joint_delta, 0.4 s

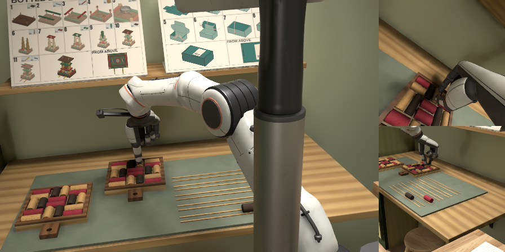R joints -19 35 68 -37 53 27, 804 217 62, 0 0 -100, 99 -15 0, 0, tips 22 53 176, 23 83 178, 9 62 106, -14 57 94, -31 56 84. Torso joints 425. Base. Camera -401 340 629, 90 -23 -36, -27 -96 -6

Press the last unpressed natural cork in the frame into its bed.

R497490518496494510502t500497501i500501500m500500500r500500500l501500499 B500500500
